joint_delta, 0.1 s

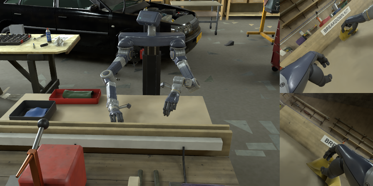R joints 19 70 -83 28 49 13 25, 845 -171 867, 74 21 -64, 62 17 77, 28, tips 15 25 124, 23 69 125, 6 69 125, -10 40 66, -21 39 59. L joints 22 56 -45 73 36 -56 4, 699 109 888, 32 -13 -94, -87 34 -34, 30, tips 15 -24 124, 24 -69 125, 6 -69 125, -10 -40 66, -22 -39 60. Torso joints 471. Base. Camera 2216 21 1744, -90 -5 -43, -5 100 -1

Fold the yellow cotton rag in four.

R503498503505500498496499t500500500r500500500l500500500 L500500500500500500500499t500500500r500500500l500500500 B500500500
